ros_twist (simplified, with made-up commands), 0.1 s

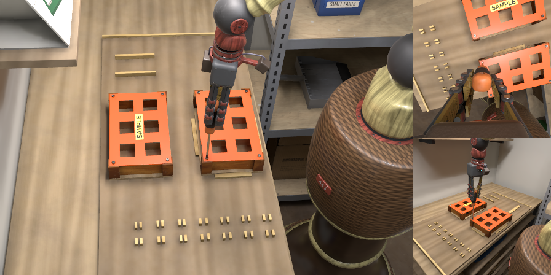R 470 -147 242, 6 -3 -100, -58 -81 -1, 31. Base. Camera 978 623 1208, -35 -55 -75, -87 48 5

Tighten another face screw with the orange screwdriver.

twist: {linear: {x: 0.000, y: 0.000, z: 0.000}, angular: {x: 0.00, y: 0.00, z: 0.00}}
gripper: {position: 0.015}
cmd_vel: {linear: {x: 0.000, y: 0.000}, angular: {z: 0.00}}
